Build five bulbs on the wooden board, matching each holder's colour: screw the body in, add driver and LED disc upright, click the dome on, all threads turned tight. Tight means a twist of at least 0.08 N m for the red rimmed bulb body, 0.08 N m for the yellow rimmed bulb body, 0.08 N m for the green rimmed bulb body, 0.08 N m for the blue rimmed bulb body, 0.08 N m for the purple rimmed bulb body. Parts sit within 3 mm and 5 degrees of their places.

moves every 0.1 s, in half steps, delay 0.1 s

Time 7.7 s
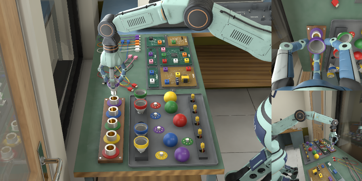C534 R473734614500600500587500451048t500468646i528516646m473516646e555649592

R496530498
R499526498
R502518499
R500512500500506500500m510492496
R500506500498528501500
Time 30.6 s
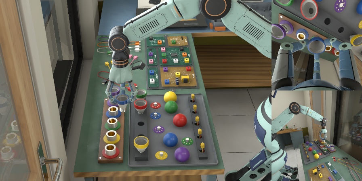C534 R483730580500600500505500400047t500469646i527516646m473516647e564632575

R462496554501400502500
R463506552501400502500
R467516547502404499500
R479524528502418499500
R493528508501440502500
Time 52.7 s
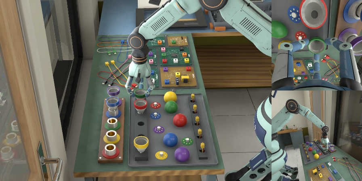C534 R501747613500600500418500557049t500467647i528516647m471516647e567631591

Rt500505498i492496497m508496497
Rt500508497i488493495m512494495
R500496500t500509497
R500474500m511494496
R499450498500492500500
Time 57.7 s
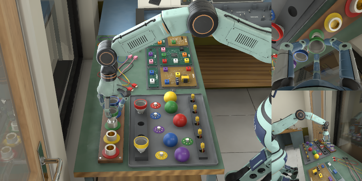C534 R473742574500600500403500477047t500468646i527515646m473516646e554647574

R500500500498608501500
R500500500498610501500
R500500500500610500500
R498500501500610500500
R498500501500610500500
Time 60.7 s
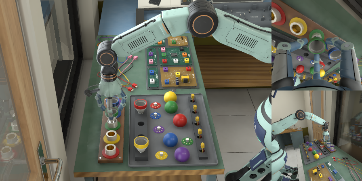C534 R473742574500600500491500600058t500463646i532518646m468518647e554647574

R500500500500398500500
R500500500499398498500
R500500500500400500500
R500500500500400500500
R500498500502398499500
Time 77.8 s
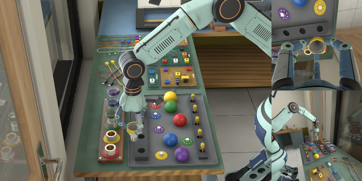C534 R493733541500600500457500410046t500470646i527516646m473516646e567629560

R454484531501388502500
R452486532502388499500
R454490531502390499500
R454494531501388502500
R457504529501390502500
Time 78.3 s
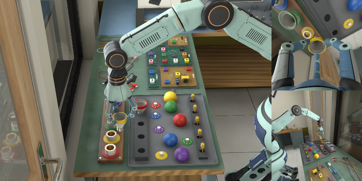C534 R481729549501600500549500413046t500470646i527516646m473516646e561636562

R462516526500392500500
R477526516500410500500
R491526505501432502500
R500514500501464502500
hold
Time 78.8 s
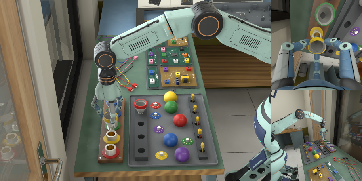C534 R473734554500600500599500483046t500470646i527516646m473516646e556644564

hold
R500500500500500500500
hold
R500502500
R500514500
R498526501
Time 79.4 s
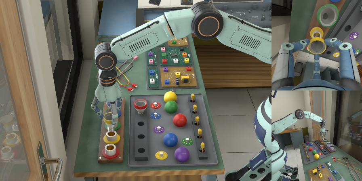C534 R473735554500600500599500488046t500470646i527516646m473516646e555645564

R498528501
R498524501
R498518501
R497512502500504500500
R497506502500528500500
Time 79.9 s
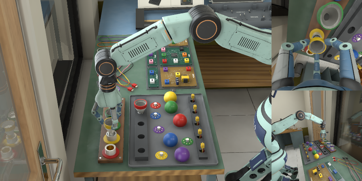C534 R473741555500600500599500488046t500470646i527516646m473516646e554647564

R499502503500556500500
R501500502500582500500
R501500502500600500500
R501500502501608502500
R501500502501610502500
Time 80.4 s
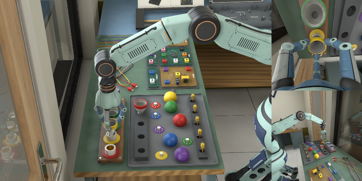C534 R473741555500600500576500435046t500470646i527516646m473516646e554648565

R500500500498610501500
R500500500498608501500
R501500502500610500500
R500500500500610500500
R500500500500612500500
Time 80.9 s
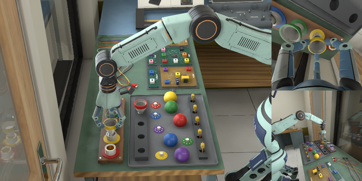C534 R473742555500600500482500402046t500470646i528516646m473516646e554647565

R500500500500610500500
R500500500500610500500
R500500500500608500500
R500500500500608500500
R500500500500608500500
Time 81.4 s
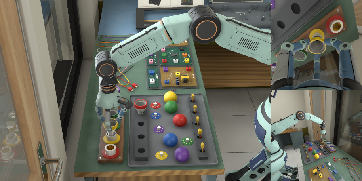C534 R473742555500600500406500467046t500470646i528516646m473516646e554648564

R500500500501610502500
R499500498501612502500
R499500498498610501500
R500500500498610501500
R498500501500610500500
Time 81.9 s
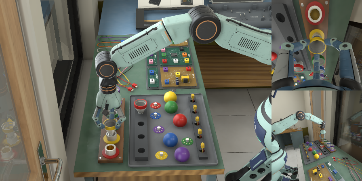C534 R473742555500600500424500564046t500470646i528516646m473516646e554648564

R497500499500610500500
R498500501498610501500
R498500501498610501500
R498500501500608500500
R498500501500608500500
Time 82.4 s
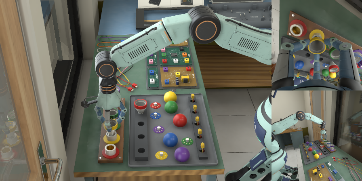C534 R473742554500600500518500598046t500470646i527516646m473516646e554648564

R498500501500608500500
R498500501500604500500
R498500501500584500500
R498500501500558500500
R500500500501532502500
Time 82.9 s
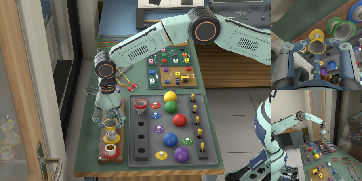C534 R473742555500600500591500542046t500470646i527516646m472516646e554649564

hold
hold
R501500502500498500500t500506498i492495497m508495497
R501500502500492500500t500502499i497498499m503498499
R501500502500474500500t500499500i501501500m499501500
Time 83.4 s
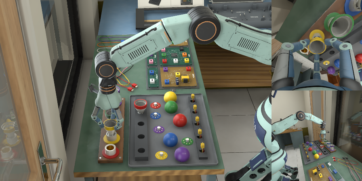C534 R473742555500600500596500529047t500470646i527516646m472516646e554648564

R501500502500452500500t500497500i503502500m498502500
R501500502500428500500t500496500i504502500m497503500
R500500500500408500500
R500500500500400500500i501501500
R500500500500400500500t500499500
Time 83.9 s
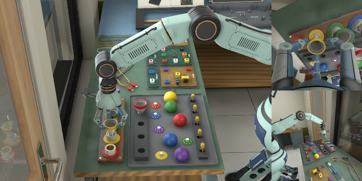C534 R473742555500600500567500574055t500465646i531518646m469518646e554648564

R500500500502400499500t500499500i501500500
R500500500502398499500t500499500
R500500500499398498500t500499500
R500500500499400498500
R500500500500400500500
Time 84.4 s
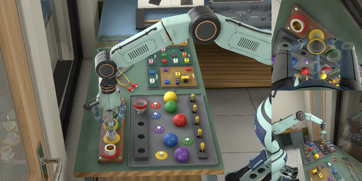C534 R473742555500600500477500597057t500464646i532518646m468519646e554648564

R500500500500398500500
R500500500500398500500
R500500500500398500500
R500500500500400500500
R500500500502400499500
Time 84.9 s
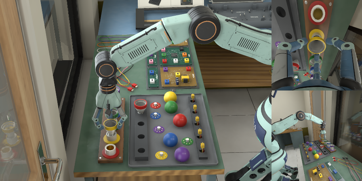C534 R473742555500600500407500537058t500463646i532518646m468519646e554648564

R500500500502398499500
R499500498500398500500
R499500498500398500500
R500500500500400500500
R500500500500398500500
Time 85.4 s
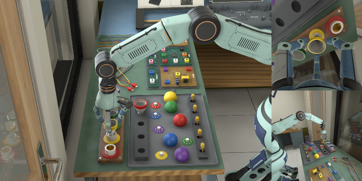C534 R473742555500600500422500437058t500463646i532518646m468519646e554648564

R500500500500398500500
R500500500502400499500
R500500500502398499500
R502500499500398500500
R500500500500398500500
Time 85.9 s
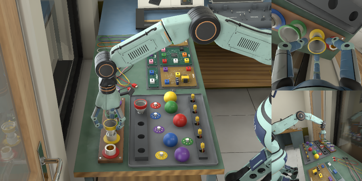C534 R473742555500600500498500400058t500463646i532518646m468519646e554648564

R501500502500398500500
R500500500500406500500
R500500500500442500500
hold
hold
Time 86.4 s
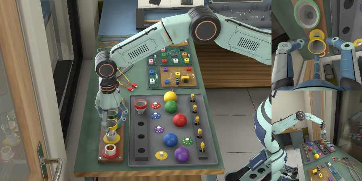C534 R473742555500600500574500432058t500463646i532518646m468519646e554648564

hold
R500500500500502500500t500505500i497498500m504498500
R500500500500504500500
R500500500500508500500t500505500i497498500m504498500
R500500500500514500500t500502500i497498500m503498500
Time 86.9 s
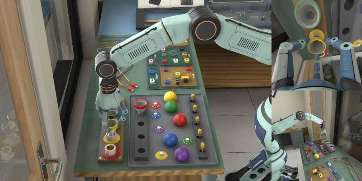C534 R473742555500600500571500430051t500467647i529517646m471517646e554648564

R500500500500528500500t500499500i497498500m499500500
R500500500500548500500t500502500i499499500m501499500
R500500500500576500500t500506498i495497498m506496498
R500500500500598500500t500510497i491495497m511493497
R500500500500608500500t500510497i489494496m511493496
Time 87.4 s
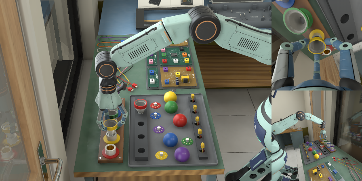C534 R473742555500600500532500405049t500468646i528516646m472517646e554648564

R500500500500610500500
R500500500500608500500
R500500500500610500500
R500500500498610501500i490495497
R499500498498608501500
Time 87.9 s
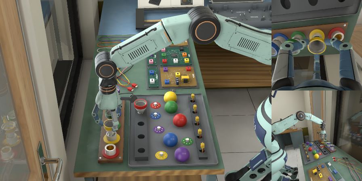C534 R473742555500600500434500425047t500469646i528516646m473516646e554648564

R498500501500608500500
R498500501500608500500
R498500501500610500500
R498500501500610500500
R498500501501610502500
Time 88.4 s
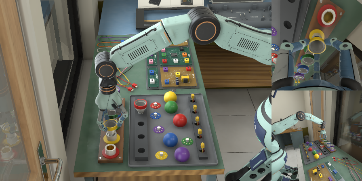C534 R473743555501600500402501519047t500469646i528516646m473516646e554648564

R498500501499610503500
R498500501498610501500
R498500501500612500500
R499500503500612500500
R501500502501608502500
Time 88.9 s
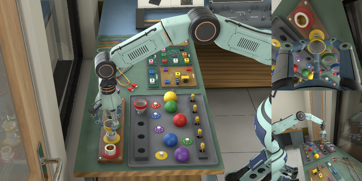C534 R473743555501600500468500595047t500469646i527516646m472516646e553649564

R501500502501608502500
R500500500500610500500
R500500500500610500500
R501500502500608500500
R501500502500608500500
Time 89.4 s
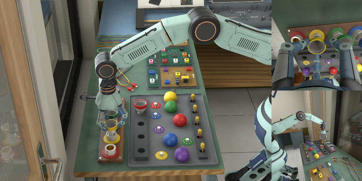C534 R473743555500600500565500576047t500469646i527516646m472516646e554648564

R501500502500598500500
R500500500500560500500
R500500500500520500500
Ri491494497m510495497
hold
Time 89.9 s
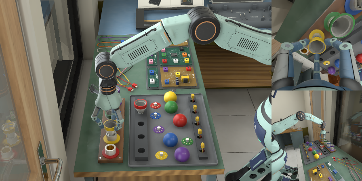C534 R473743555500600500596500528047t500469646i527516646m472516646e554648564

Rt500507498i493495498m508496498
R501500502500498500500t500502499i498498499m503499499
R501500502500492500500t500499500i501501500m499500500
R500500500500474500500t500497500i503502500m497502500
R500500500500454500500t500497500i503502500m497502500
R500500500500428500500
R500500500500408500500t500498500
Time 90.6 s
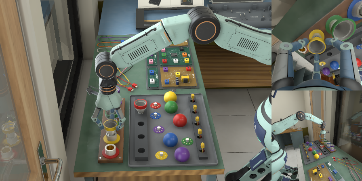C534 R473743555500600500585500553054t500465647i530518646m469518646e554648565

R500500500501400502500
R500500500501398502500t500499500i501500500
R500498500502398499500t500499500
R500500500502398499500
R500500500500396500500
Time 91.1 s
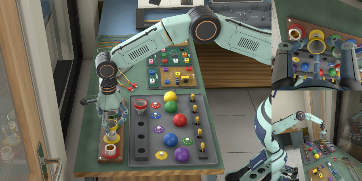C534 R473743555500600500506500600057t500463647i531518646m468518646e554648564

R500500500500396500500
R500500500500396500500
R500500500502398499500
R498500501502398499500
R500500500499398498500
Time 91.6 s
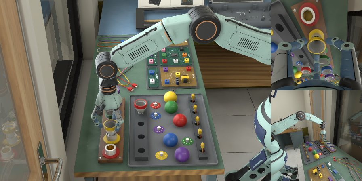C534 R473743555500600500426500567057t500463647i532518646m468518646e554648564

R500500500499398498500
R500500500500396500500
R500500500500398500500
R500500500502398499500
R500500500502396499500
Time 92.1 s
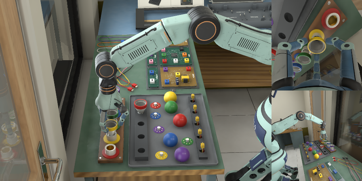C534 R473743555500600500403500477057t500463647i532518646m468518646e554648565

R499500498500396500500
R500500500500396500500
R500500500500398500500
R500500500500398500500
R500500500500398500500
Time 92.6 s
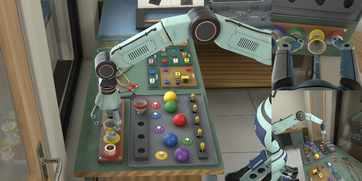C534 R473743555500600500466500406057t500463647i532518646m468518646e554648564

R500500500500396500500
R500500500500396500500
R500500500503398501500
R500500500503404501500
R502500499500440500500
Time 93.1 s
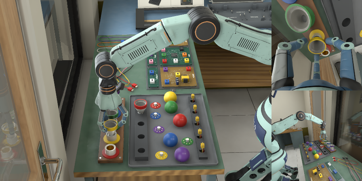C534 R473743555500600500559500419057t500463647i532518646m468518646e554648564

hold
R500500500500496500500
hold
hold
R500500500500504500500t500505500i496498500m504498500
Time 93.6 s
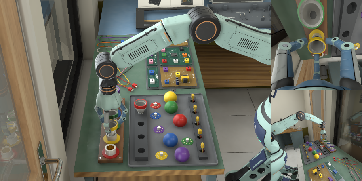C534 R473743555500600500579500438057t500463647i532518646m468518646e554648564

R500500500500506500500
R500500500500508500500t500505500m504498500
R500500500500512500500t500505500i497498500m504498500
R500500500500528500500t500502500i498499500m502499500
R500500500500548500500t500505498i494497498m506496498
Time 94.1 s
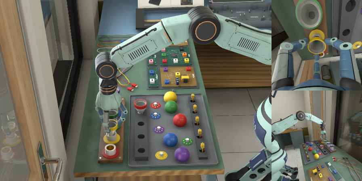C534 R473743555500600500574500433050t500468647i529516646m472517647e554648564

R500500500500576500500t500508497i489494496m510493496
R500500500498598501500t500509497m511493496
R500500500498606501500
R500500500500610500500
R500500500500610500500
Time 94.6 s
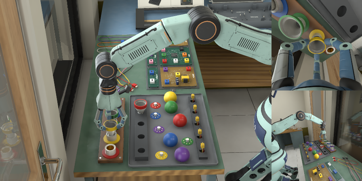C534 R473743555500600500498500400047t500469646i528516646m473516646e554648564

R500500500498610501500
R500500500498610501500
R500500500500610500500
R498500501500610500500
R498500501498608501500
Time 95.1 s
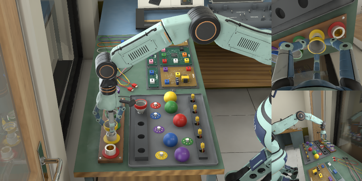C534 R473743555500600500412500452047t500469646i528516646m473516646e554648564

R500500500498610501500
R500500500500608500500
R498500501500608500500
R498500501500610500500
R500500500498610501500
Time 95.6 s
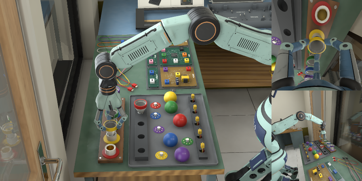C534 R473743555500600500409500542047t500469646i528515646m473516646e553649564

R500500500499610503500
R498500501501610502500
R498500501500608500500
R500500500500598500500
R501500502500584500500
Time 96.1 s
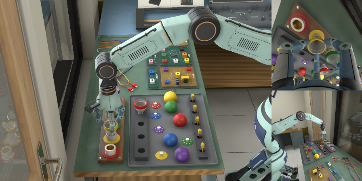C534 R473743555500600500499500600047t500469646i527516646m473515646e554649564

R500500500500568500500
R500500500500558500500
R501500502500554500500
R499500503500552500500
R498500501500552500500
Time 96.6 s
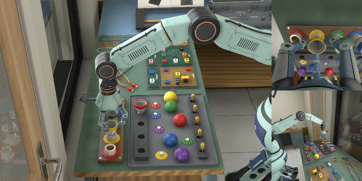C534 R473744555500600500553500585047t500468646i528515646m473516646e554648564

R500500500501550502500
R501500502501538502500
R499500503500524500500
R500500500500492500500i487498497m507491497
hold
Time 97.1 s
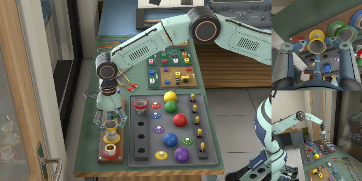C534 R473744555500600500580500559048t500468646i530513646m475518646e554648564

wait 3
R500498500t500505498i493499498m505495498
Rt500501500i499500500m501499500
R500496500t500498500i501501500m499501500
R500492500500496500500t500496500i503502500m497502500
R500478500500474500500t500492500i506504500m493503500
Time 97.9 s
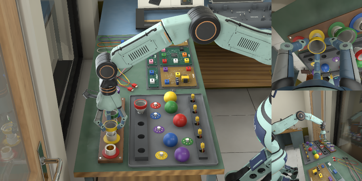C534 R473743555500600500576500565050t500467647i530515646m473518646e554648564

R504462507502448499500t500491500i508506500m491504500
R523458533502420499500i506504500m493503500
R546464564499400498500i503503500
R559478582499390498500
R562492587502388499500m499500500
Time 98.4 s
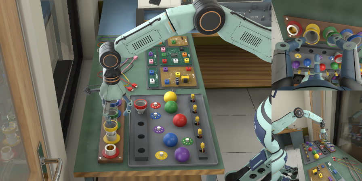C534 R478735562500600500528500596069t500457647i537521646m464522646e559639568

R561502585502388499500
R561506585502388499500
R562512587501388497500
R559520582501392497500
R539532556502410499500
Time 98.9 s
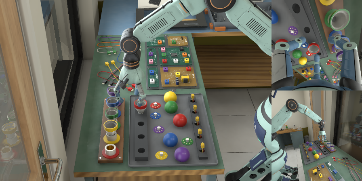C534 R495735586500600500429500571070t500457647i537521646m463522646e569626578

R520536527502432499500
R508524509502462499500
R501508502500488500500
hold
hold
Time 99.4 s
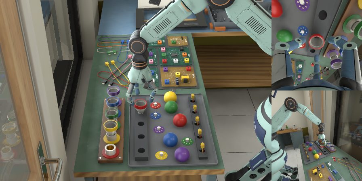C534 R501742594500600500403500526070t500457647i537521646m463522646e570625582

R500516500t500505500i496498500m504497500
R500530500
R500530500t500505500i496498500
R499520498t500505500i496498500m504498500
Rt500505500i496498500m504498500
